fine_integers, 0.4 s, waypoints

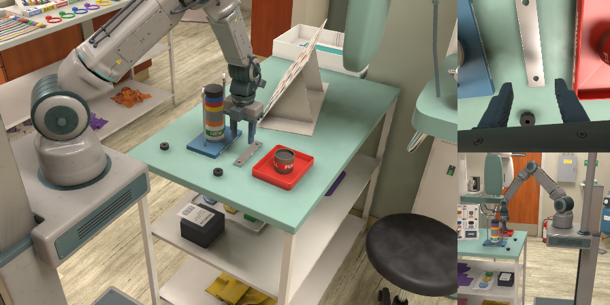R 527 -174 89, 1 0 -100, 0 -100 0, 48. Base. Camera -455 -750 820, 69 44 -57, 54 -84 0
52659,-17392,8927,31405,-56,135,4817,0,0,0

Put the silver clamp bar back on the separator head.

53570,-17431,8561,31400,523,87,4817,0,0,-1
